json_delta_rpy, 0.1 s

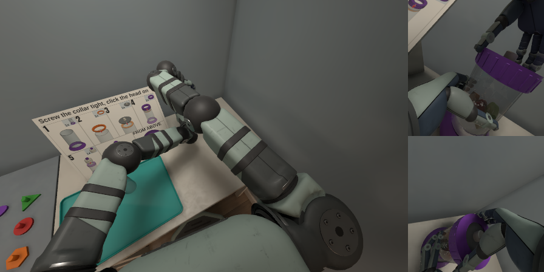R 684 -128 177, 0 0 -100, 64 -77 0, 81, tips 1 -14 100, 23 91 104, 6 94 104, -9 94 100. L 670 -130 88, 73 -64 -25, -66 -75 2, 81, tips 12 10 103, 18 -85 105, 4 -85 105, -10 -85 103. Base. Head -20 54. Camera 124 -25 612, 55 -20 -81, -34 -94 0

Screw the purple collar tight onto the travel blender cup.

{"right": {"position": {"x": 0.0, "y": -0.5, "z": -0.2}, "rotation": {"roll": -0.2, "pitch": 0.2, "yaw": 1.7}, "grip": 0.99, "thumb": {"thumb_x": 0.6, "thumb_y": -27.3, "thumb_z": -1.0}, "index": {"index_x": 1.0, "index_y": 19.9, "index_z": -4.0}, "middle": {"middle_x": 0.0, "middle_y": 14.8, "middle_z": -3.0}, "ring": {"ring_x": -0.1, "ring_y": 6.8, "ring_z": -3.9}}, "left": {"grip": 0.84}}
